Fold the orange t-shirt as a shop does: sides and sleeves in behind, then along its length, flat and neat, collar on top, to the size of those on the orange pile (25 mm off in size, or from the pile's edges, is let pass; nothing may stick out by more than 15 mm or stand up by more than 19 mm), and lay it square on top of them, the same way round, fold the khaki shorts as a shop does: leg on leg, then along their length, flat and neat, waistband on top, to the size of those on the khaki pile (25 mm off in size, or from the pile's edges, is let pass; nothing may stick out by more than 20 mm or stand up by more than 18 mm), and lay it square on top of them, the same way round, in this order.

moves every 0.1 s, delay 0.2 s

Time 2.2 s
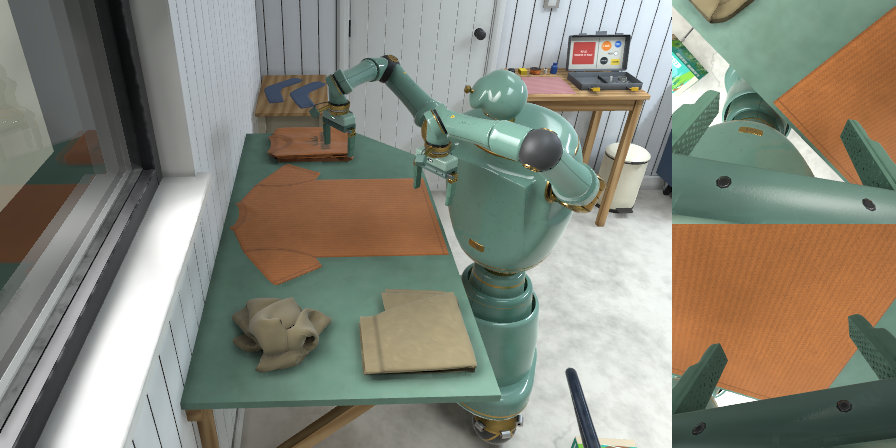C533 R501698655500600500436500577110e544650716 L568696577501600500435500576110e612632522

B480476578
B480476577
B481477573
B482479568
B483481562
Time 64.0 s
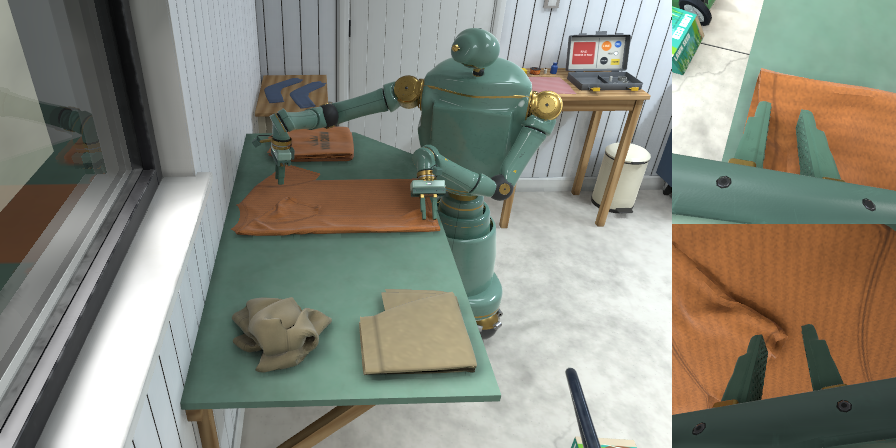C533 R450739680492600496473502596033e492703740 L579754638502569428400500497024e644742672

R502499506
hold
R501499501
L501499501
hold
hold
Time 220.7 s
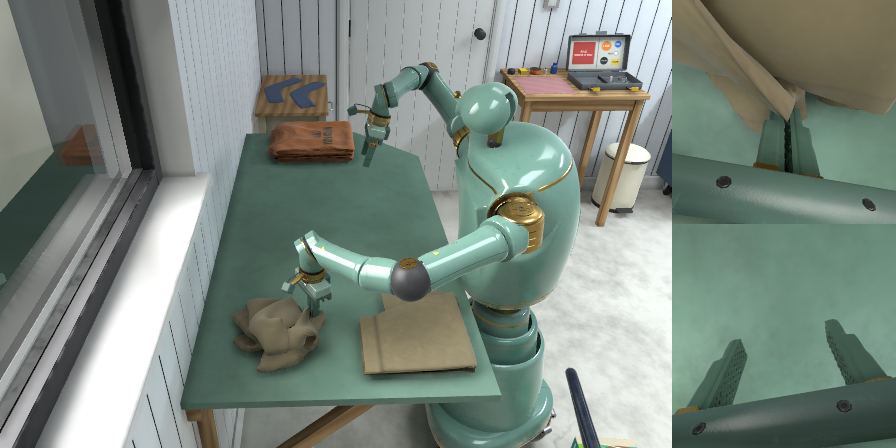C533 R522701644474597499498500600072e576653705 L485757524501600501447500585003e540688478

L498469499499500500500
L499467499
L500467500
L500467500500501501500
L499468500499502504500
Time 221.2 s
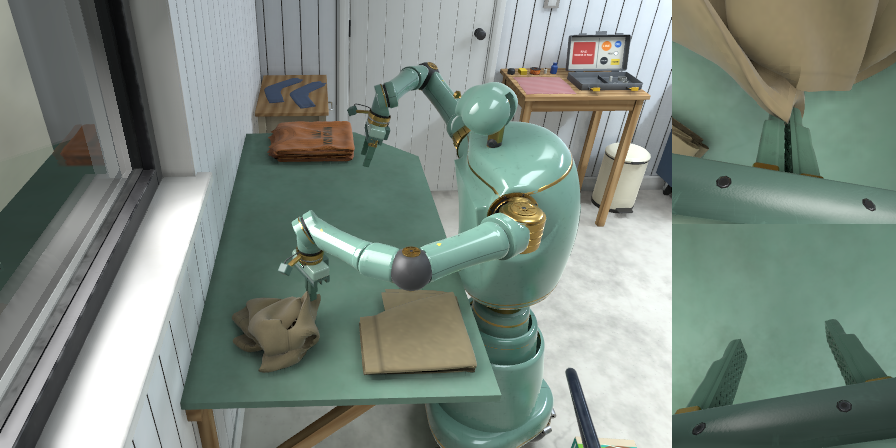C533 R522701644474597499498500600072e576653705 L484741524500600500447500585003e540680478

L499468501499504507500
L499468502499505508500
L499467501498505508500
L499467501498505508500
L499467503499505508500
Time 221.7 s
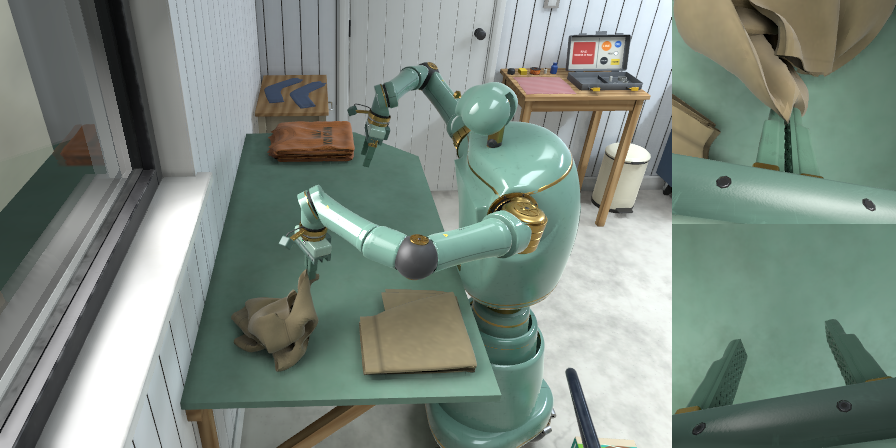C533 R522701644474597499498500600072e576653705 L483724524491600499451496587003e542671476

L500466504499505508500
L500465503498505508500
L500465503498504508500
L500466504499504508500
L500466505499505508500
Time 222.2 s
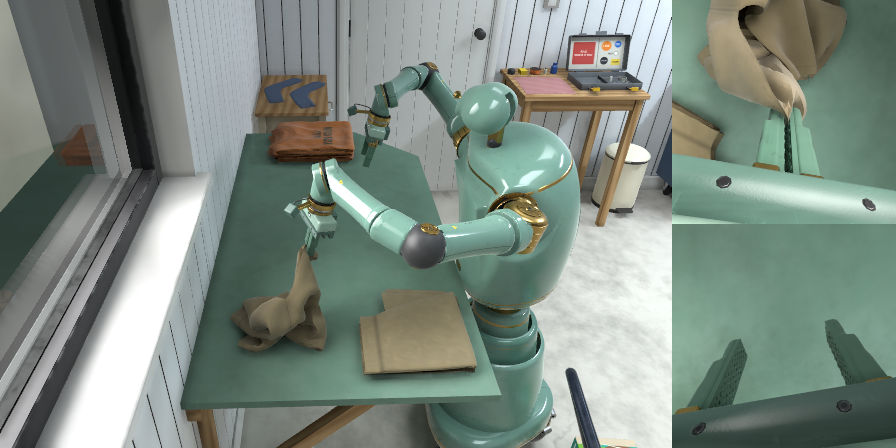C533 R522701644474597499498500600072e576653705 L483708525478597498460493591003e545662474

L500466505499505508500
L500465505498505508500
L501466505498505508500
L501466506498504510500
L501466506497504511500
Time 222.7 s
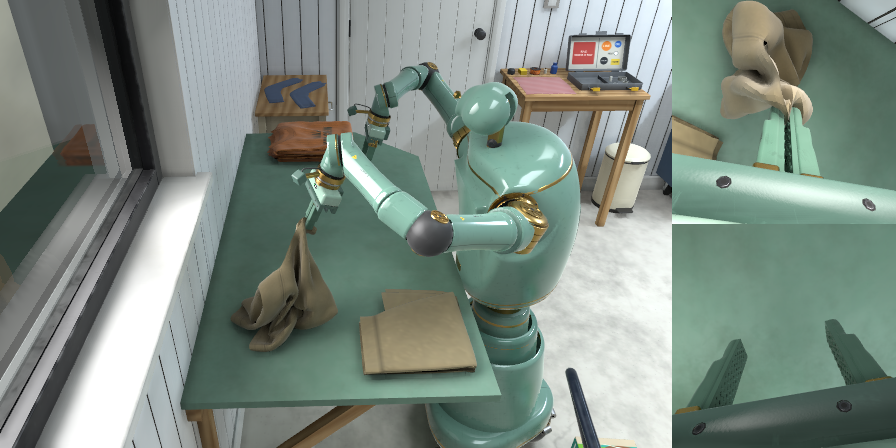C533 R522701644474597499498500600072e576653705 L482689528463593498469490595003e547655475

L502466507496504511500
L502466508496504512500e503489504
L503465509496503512500e502490505
L504466510496503512500
L506465512496504512500
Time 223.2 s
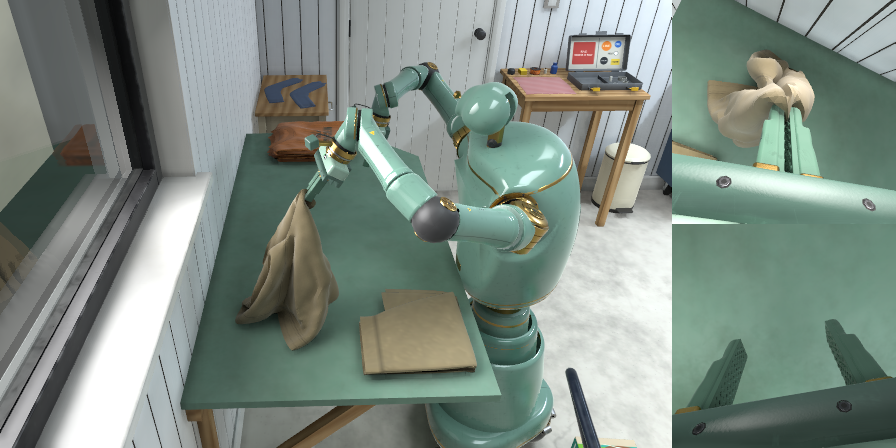C533 R522701644474597499498500600072e576653705 L482671531446584496479491597003e549648476

L506466512497504511500
L506466512497503511500
L507466513496503512500
L508466515496504512500
L508467515496504512500
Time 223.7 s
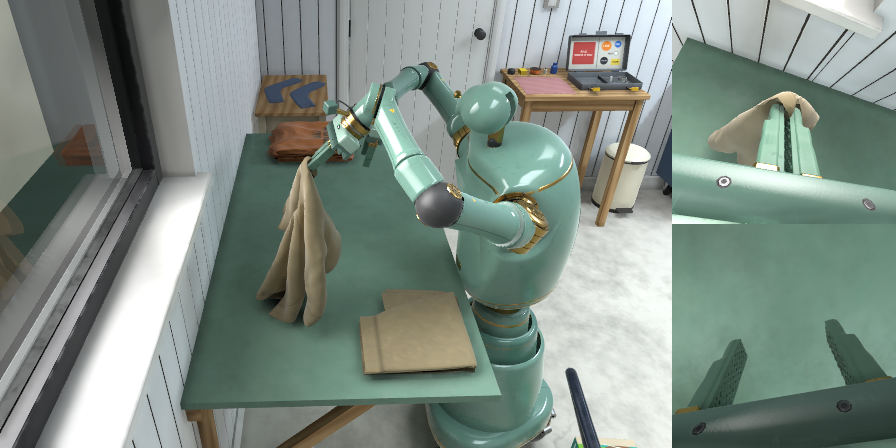C533 R522701644474597499498500600072e576653705 L484651538428569495488494599003e551641480

L507468515497504512500
L508468515497503512500
L509468517498502510500
L511467519499501507500
L512467522499500506500
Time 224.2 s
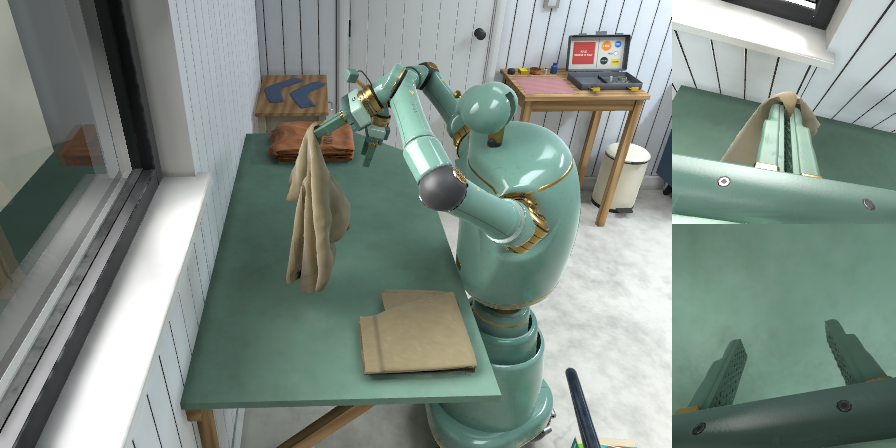C533 R522701644474597499498500600072e576653705 L487635545416554496495499600003e553634485

L513467523500500506500
L514469524500500507500
L513472522500500507500
L511477519500501506500
L509482514500501506500
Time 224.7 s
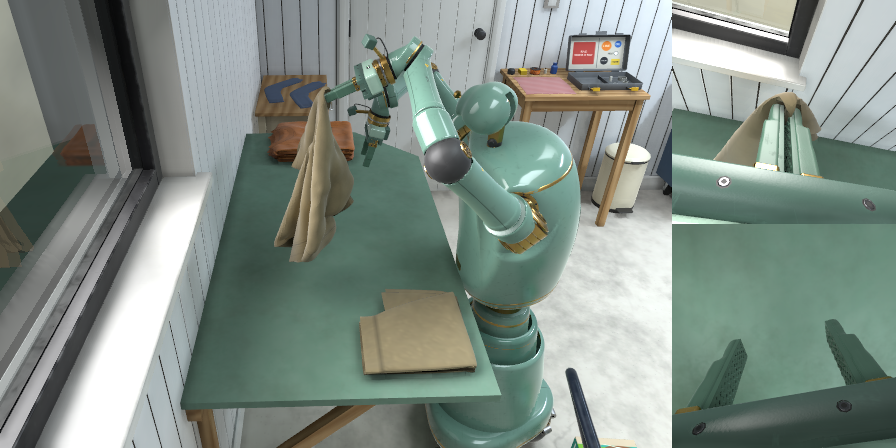C533 R522701644474597499498500600072e576653705 L493616558409541496496500600003e557625497

L505490507
L502496502500500502500
hold
hold
hold
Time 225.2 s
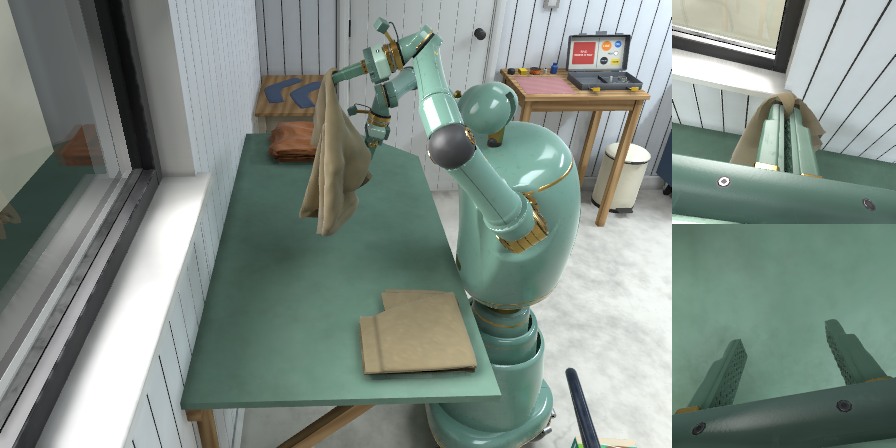C533 R522701644474597499498500600072e576653705 L497608564406534497496500600003e559621502

hold
hold
hold
hold
hold
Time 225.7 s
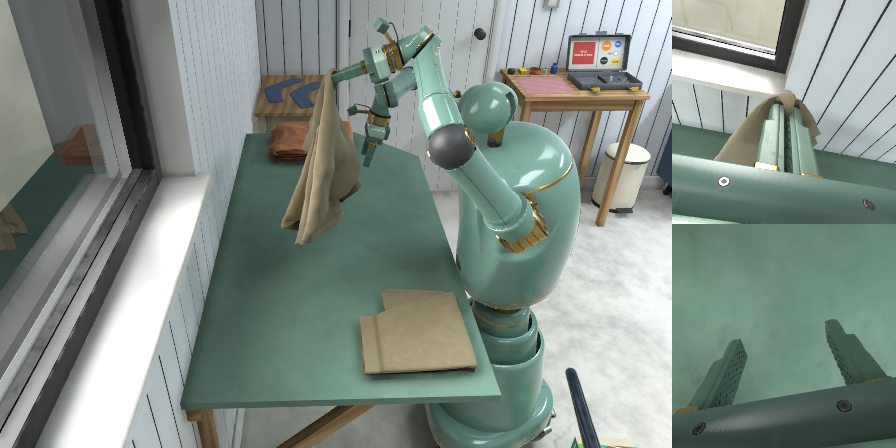C533 R522701644474597499498500600072e576653705 L497608564406534497496500600003e559621502

hold
hold
hold
hold
hold
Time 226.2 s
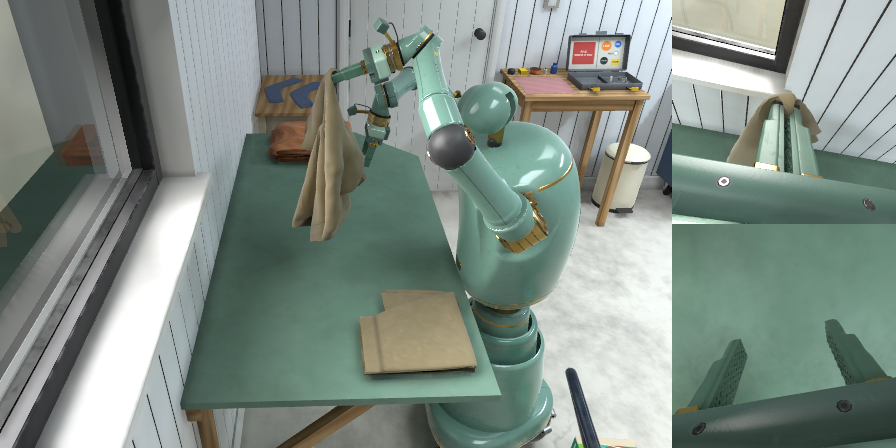C533 R522701644474597499498500600072e576653705 L497608564406534497496500600003e559621502

hold
hold
hold
hold
hold
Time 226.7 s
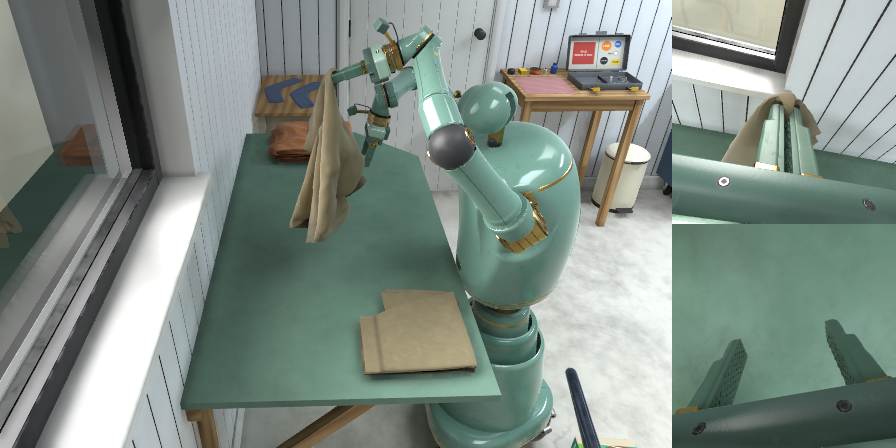C533 R522701644474597499498500600072e576653705 L497608564406534497496500600003e559621502

hold
hold
hold
hold
hold
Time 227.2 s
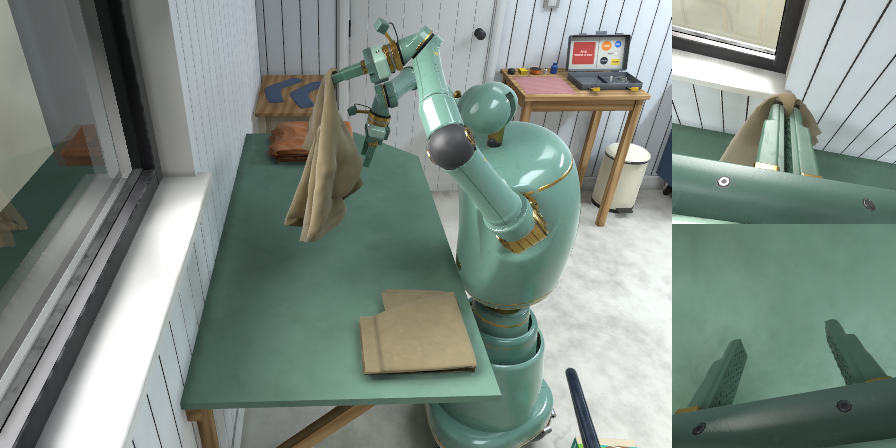C533 R522701644474597499498500600072e576653705 L497608564406534497496500600003e559621502

hold
hold
hold
hold
hold
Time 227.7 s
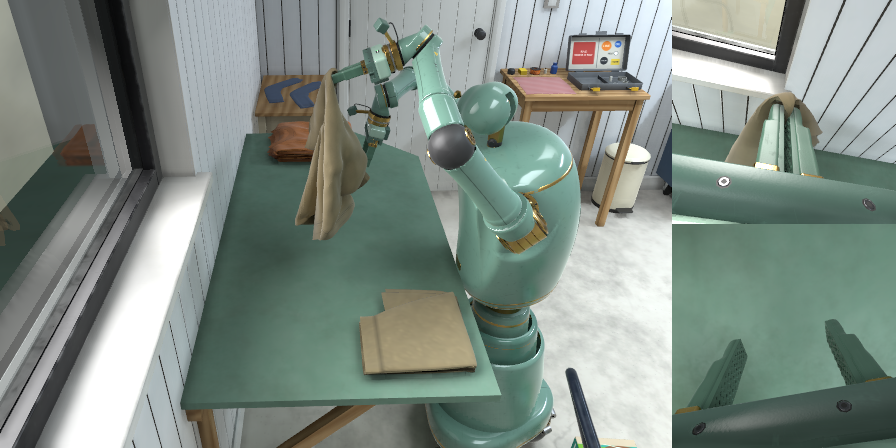C533 R522701644474597499498500600072e576653705 L497608564406534497496500600003e559621502

hold
hold
hold
hold
hold
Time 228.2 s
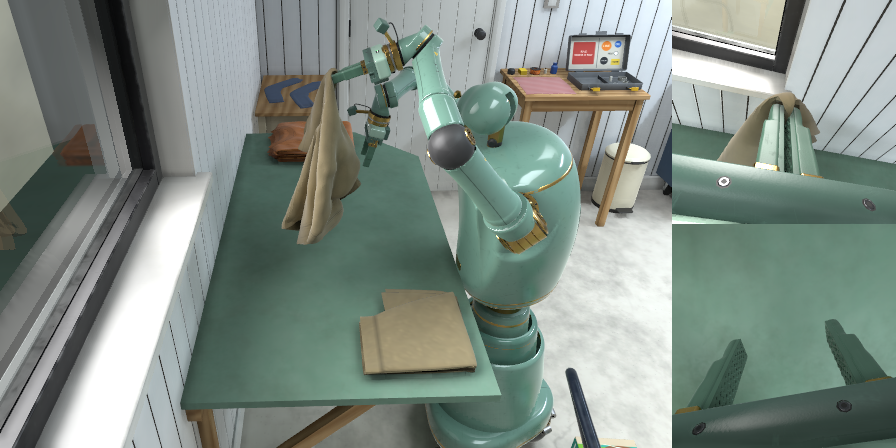C533 R522701644474597499498500600072e576653705 L497608564406534497496500600003e559621502

hold
hold
hold
hold
hold
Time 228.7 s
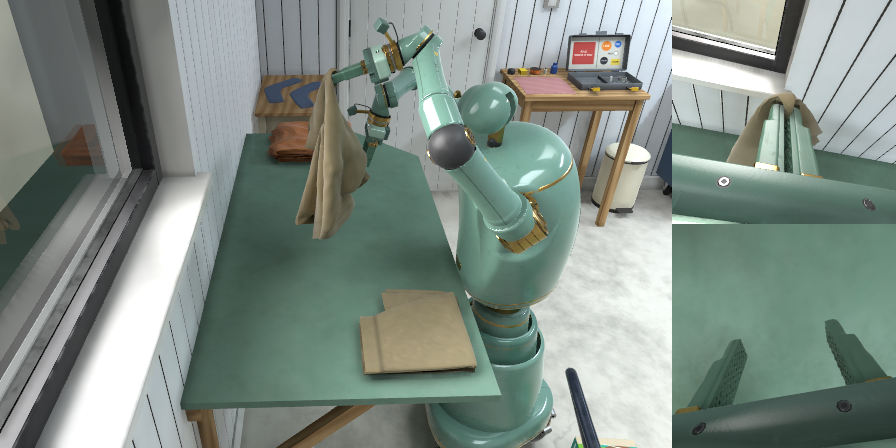C533 R522701644474597499498500600072e576653705 L497608564406534497496500600003e559621502

hold
hold
hold
hold
hold
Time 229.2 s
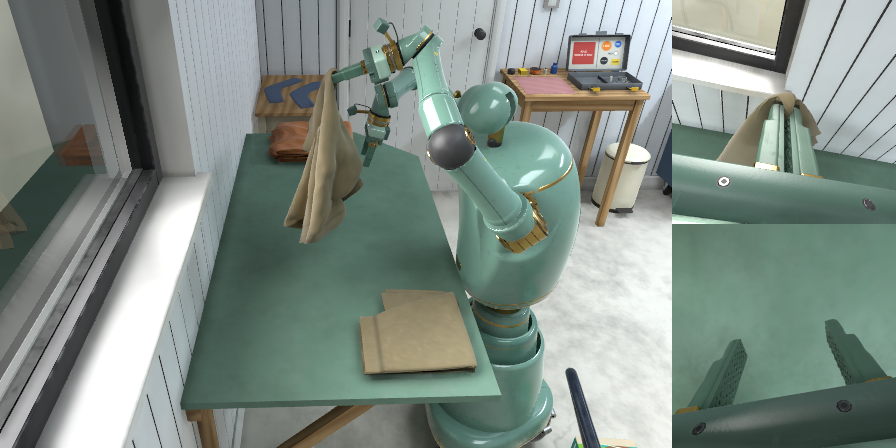C533 R522701644474597499498500600072e576653705 L497608564406534497496500600003e559621502

hold
hold
hold
hold
hold
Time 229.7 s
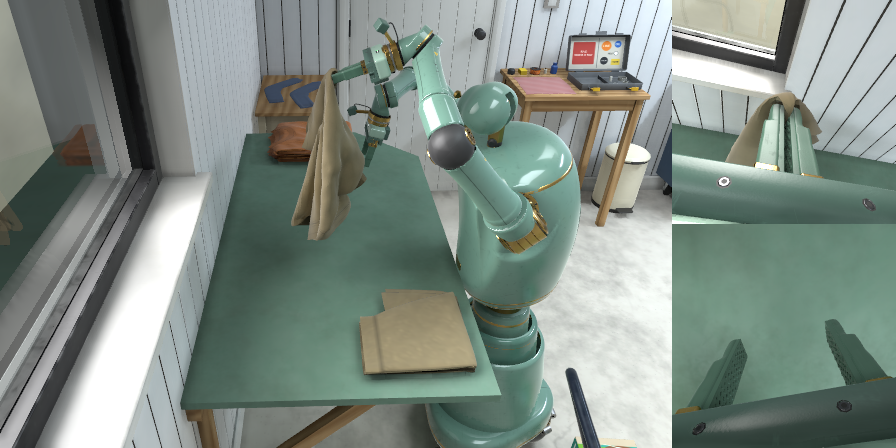C533 R522701644474597499498500600072e576653705 L497608564406534497496500600003e559621502

hold
hold
hold
hold
hold
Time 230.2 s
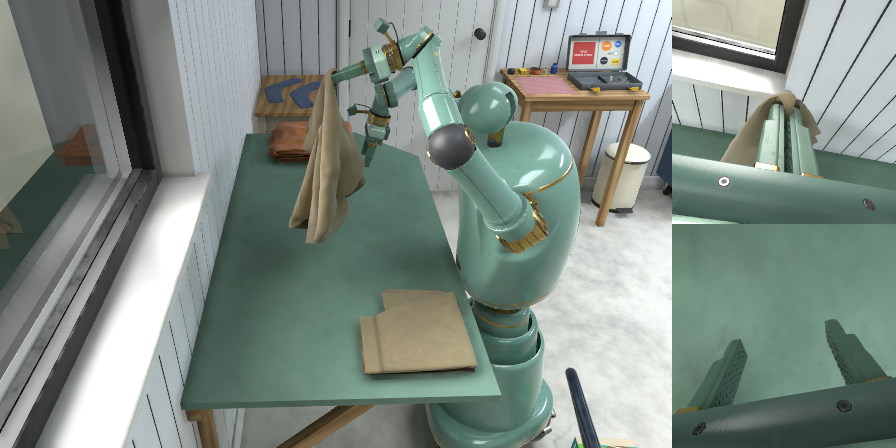C533 R522701644474597499498500600072e576653705 L497608564406534497496500600003e559621502

hold
hold
hold
hold
hold
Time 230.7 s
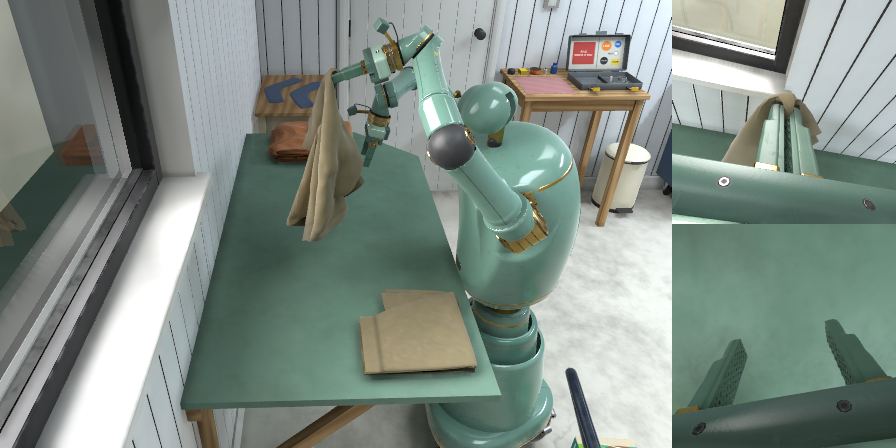C533 R522701644474597499498500600072e576653705 L497608564406534497496500600003e559621502

hold
hold
hold
hold
hold
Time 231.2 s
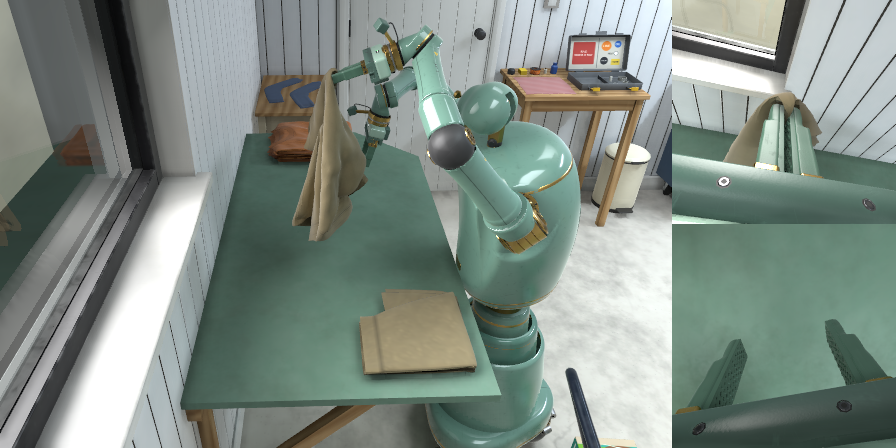C533 R522701644474597499498500600072e576653705 L497608564406534497496500600003e559621502

hold
hold
hold
hold
hold
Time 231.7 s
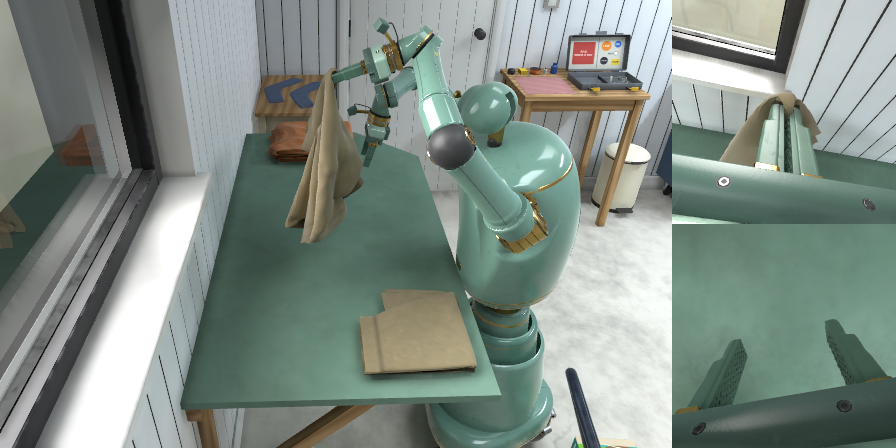C533 R522701644474597499498500600072e576653705 L497608564406534497496500600003e559621502

hold
hold
hold
hold
hold
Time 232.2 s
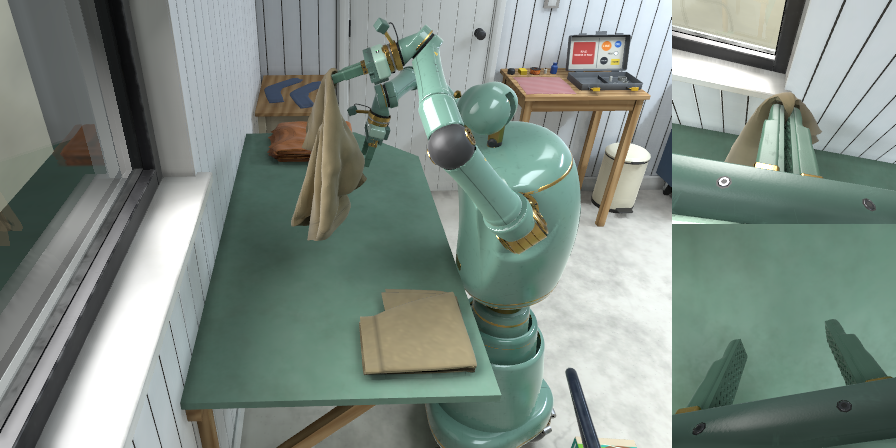C533 R522701644474597499498500600072e576653705 L497608564406534497496500600003e559621502

hold
hold
hold
hold
hold
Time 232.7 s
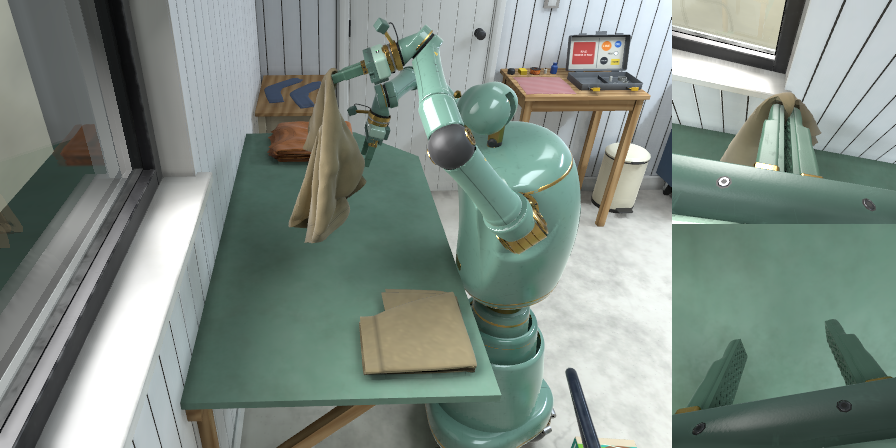C533 R522701644474597499498500600072e576653705 L497608564406534497496500600003e559621502

hold
hold
hold
hold
hold
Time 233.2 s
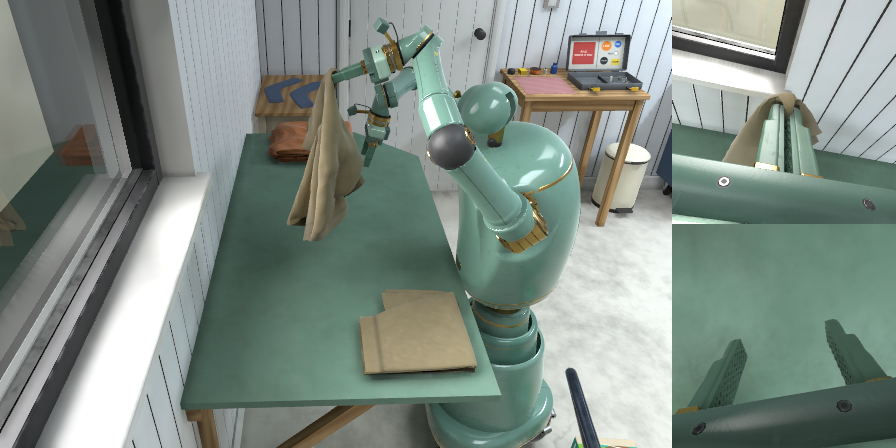C533 R522701644474597499498500600072e576653705 L497608564406534497496500600003e559621502

hold
hold
hold
hold
hold
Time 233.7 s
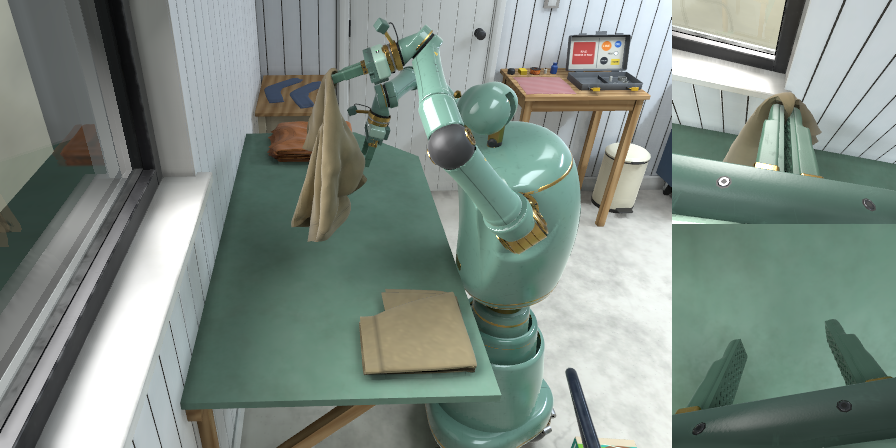C533 R522701644474597499498500600072e576653705 L497608564406534497496500600003e559621502

hold
hold
hold
hold
hold
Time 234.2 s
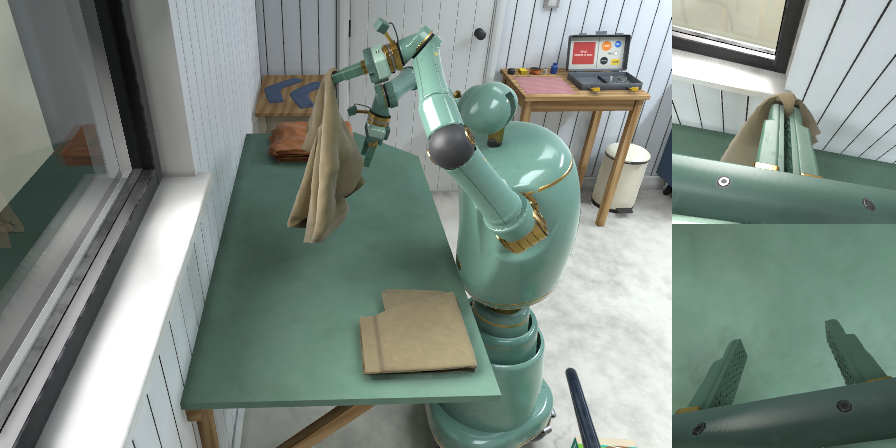C533 R522701644474597499498500600072e576653705 L497608564406534497496500600003e559621502

hold
hold
hold
hold
hold
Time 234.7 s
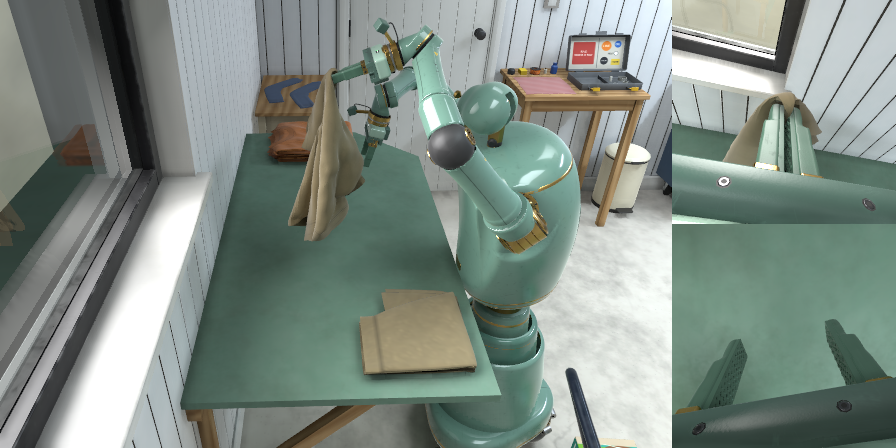C533 R522701644474597499498500600072e576653705 L497608564406534497496500600003e559621502

hold
hold
hold
hold
hold
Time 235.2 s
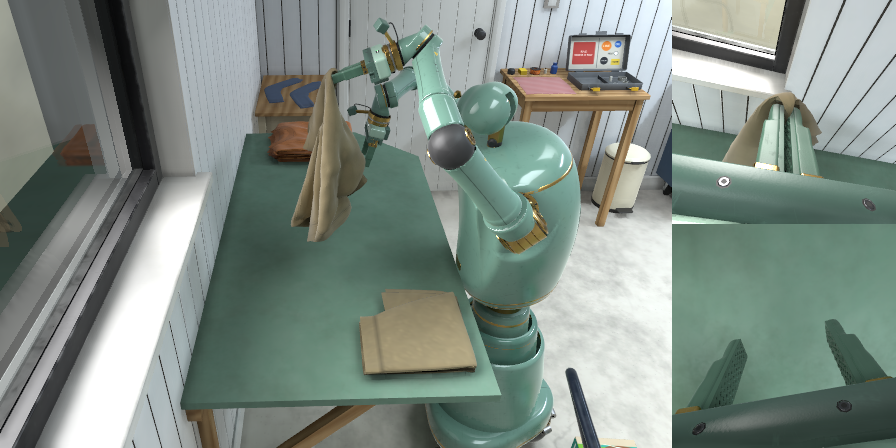C533 R522701644474597499498500600072e576653705 L497608564406534497496500600003e559621502

hold
hold
hold
hold
hold
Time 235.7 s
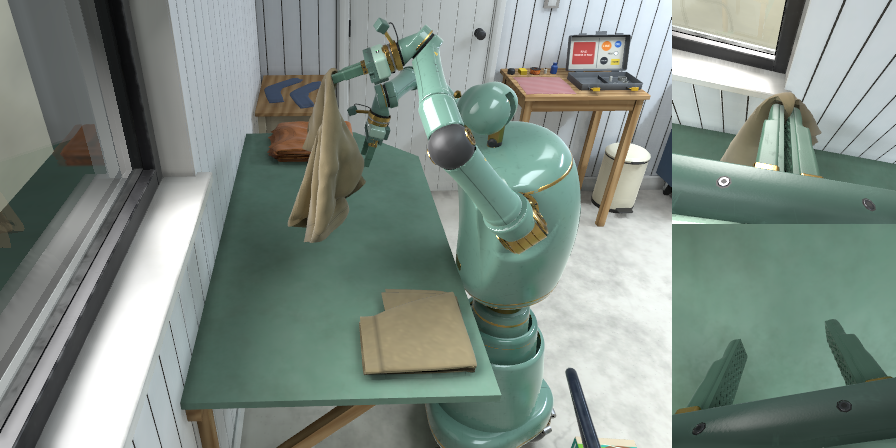C533 R522701644474597499498500600072e576653705 L497608564406534497496500600003e559621502

hold
hold
hold
hold
hold
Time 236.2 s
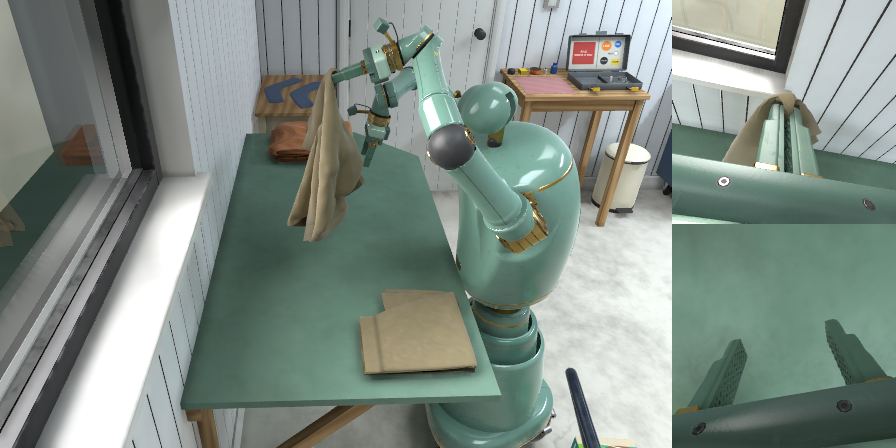C533 R522701644474597499498500600072e576653705 L497608564406534497496500600003e559621502

hold
hold
hold
hold
hold
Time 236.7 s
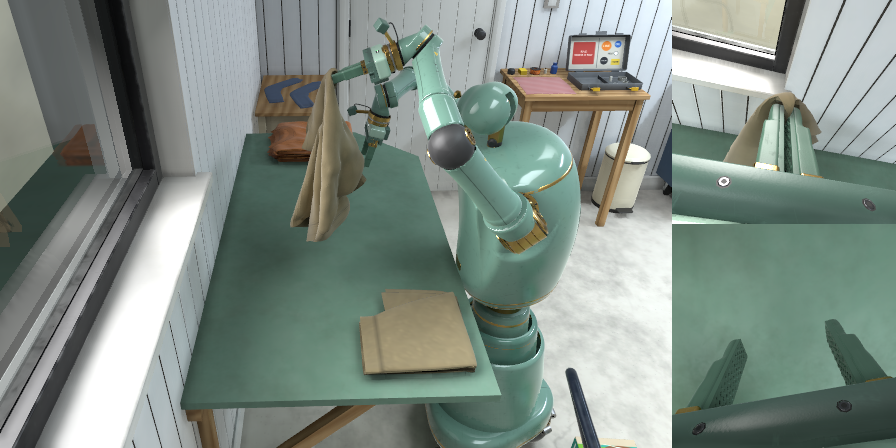C533 R522701644474597499498500600072e576653705 L497608564406534497496500600003e559621502

hold
hold
hold
hold
hold
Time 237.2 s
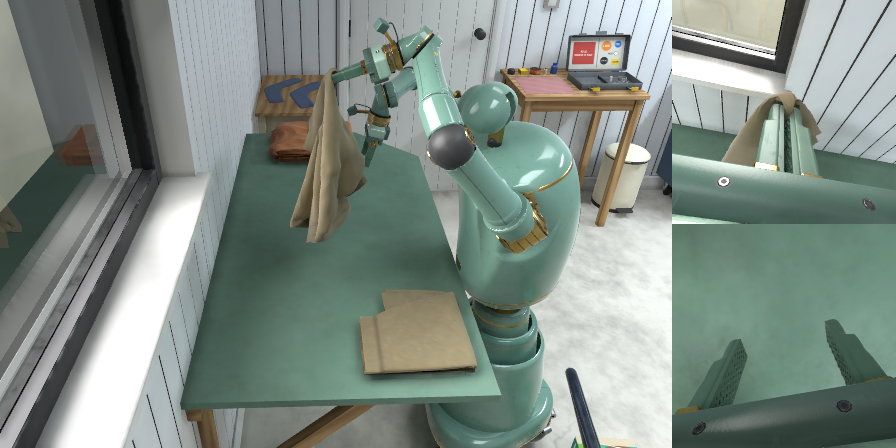C533 R522701644474597499498500600072e576653705 L497608564406534497496500600003e559621502

hold
hold
hold
hold
hold
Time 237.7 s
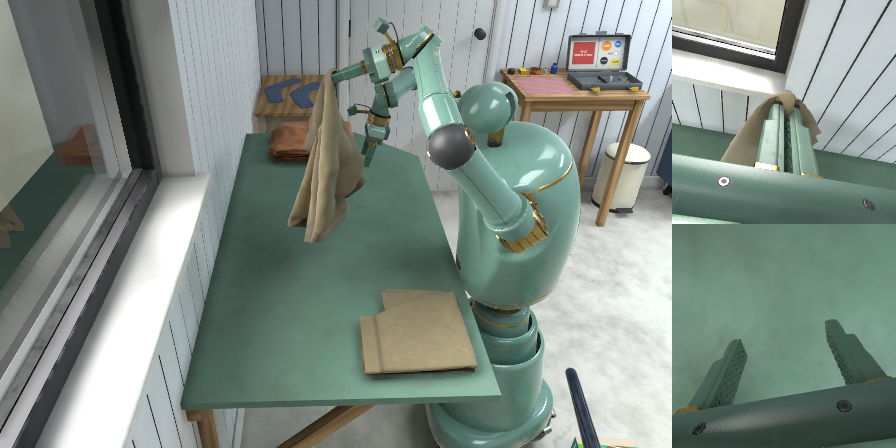C533 R522701644474597499498500600072e576653705 L497608564406534497496500600003e559621502

hold
hold
hold
hold
hold
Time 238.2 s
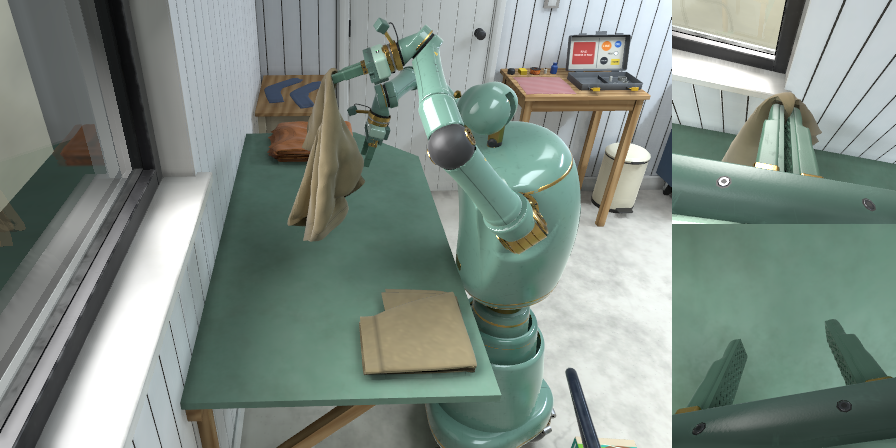C533 R522701644474597499498500600072e576653705 L497608564406534497496500600003e559621502

hold
hold
hold
hold
hold
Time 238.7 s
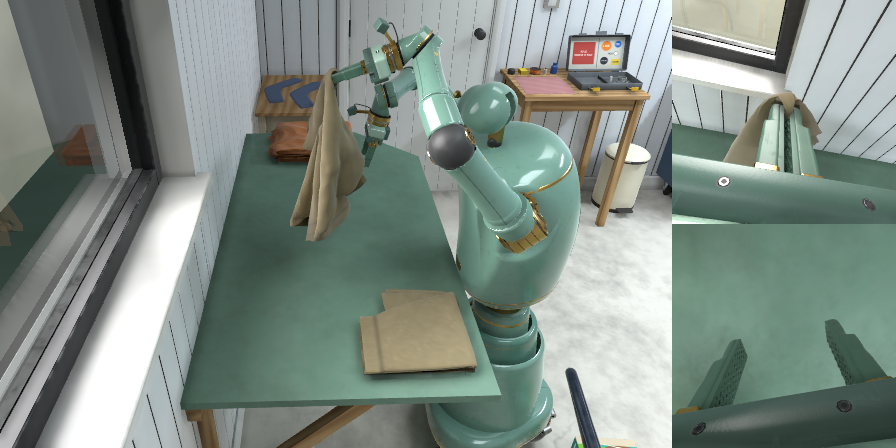C533 R522701644474597499498500600072e576653705 L497608564406534497496500600003e559621502

hold
hold
hold
hold
hold
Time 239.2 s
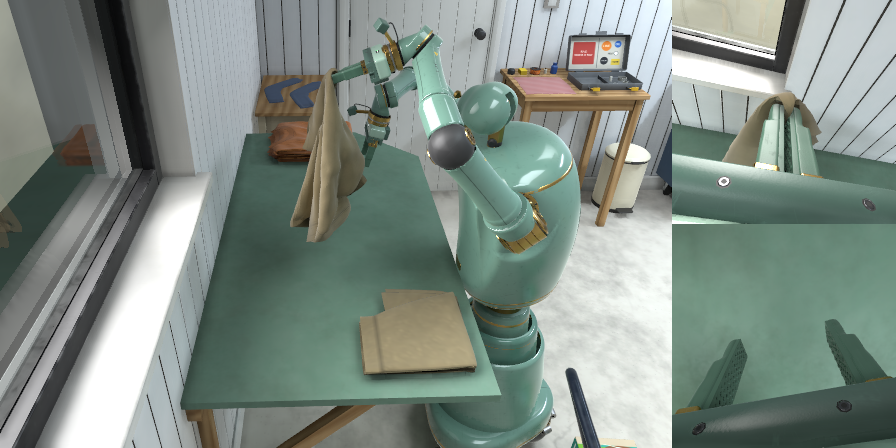C533 R522701644474597499498500600072e576653705 L497608564406534497496500600003e559621502

hold
hold
hold
hold
hold
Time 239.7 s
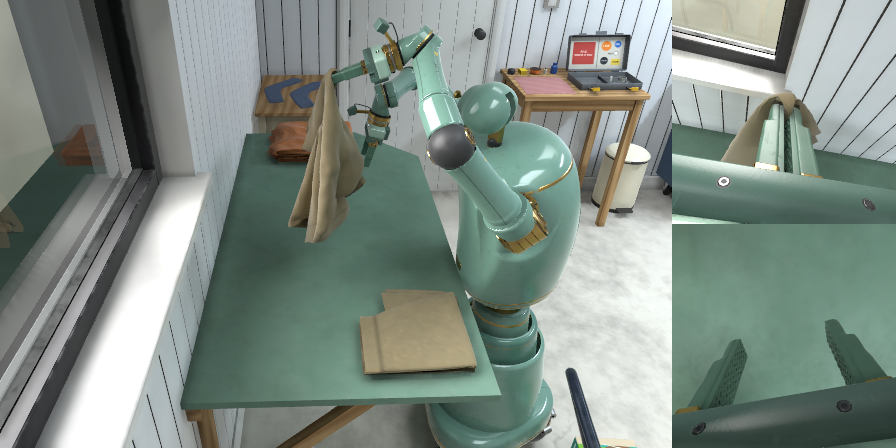C533 R522701644474597499498500600072e576653705 L497608564406534497496500600003e559621502

hold
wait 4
L501499498
L500499497 B499498500
L500499497 B498496500
L500498497 B498496500
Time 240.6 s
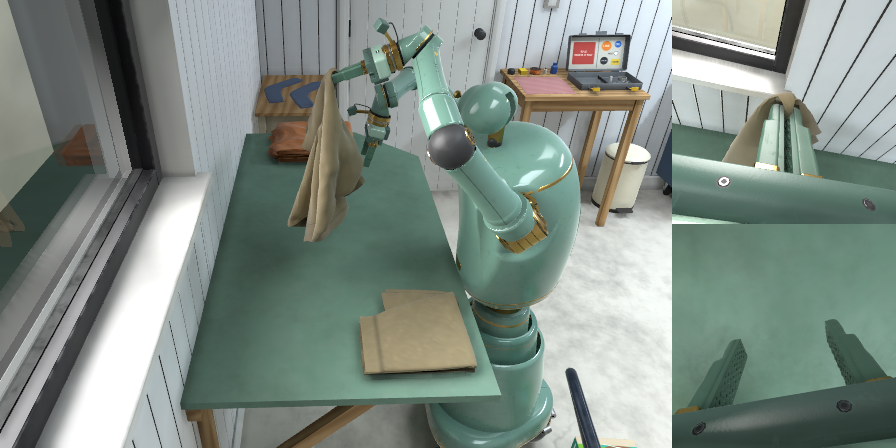C533 R522701644474597499498500600072e576653705 L497608564406534497496500600003e559621502

L499498496 B498495500
L497499493500500501500 B497494500
L497499494 B496494501
L498498494 B496493500
L498498491 B496492500
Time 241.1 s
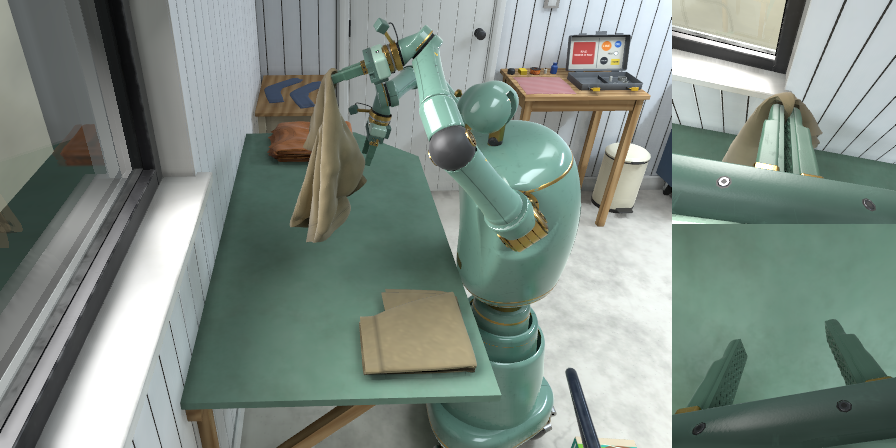C533 R523701646474597499498500600072e577653707 L496608564406534497496500600003e559622503

L496499491 B496491501
L496499491 B495490500
L496499490 B495489500
L497498489e496507493 B494489501
L495499488 B494488501
